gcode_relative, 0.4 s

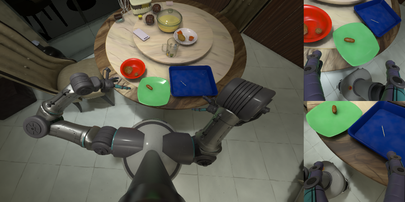R 249 -236 892, 51 57 -65, 76 -65 2, 83, tips 0 -50 96, 8 49 97, -8 49 97. L 280 172 985, 48 -56 -68, -57 -78 24, 83, tips 0 50 96, 8 -49 97, -8 -49 97. Camera 36 5 1415, 36 3 -93, 9 -100 0

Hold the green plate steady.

T1 G91 G1 X1.6 Y6.2 Z-0.8 A2.3 B1.8 C-2.0 S83.2
T1 M100 (thumb) 0.0 1.0 0.0
T1 M100 (index) 0.0 -1.0 0.0
T1 M100 (middle) 0.0 -1.0 0.0
T2 G91 G1 X6.7 Y-6.4 Z-3.9 A2.7 B-1.2 C-3.5 S83.2
T2 M100 (thumb) 0.0 -1.0 0.0
T2 M100 (index) 0.0 2.0 0.0
T2 M100 (middle) 0.0 2.0 0.0
